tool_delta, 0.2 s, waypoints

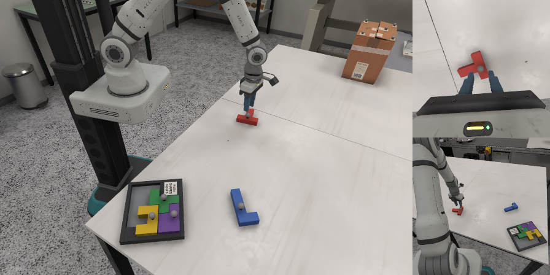R 178 601 888, -1 100 1, -57 0 -82, 34. Base. Camera 686, 0 66 75, 100 -1 0

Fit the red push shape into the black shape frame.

R500499504 B500500500
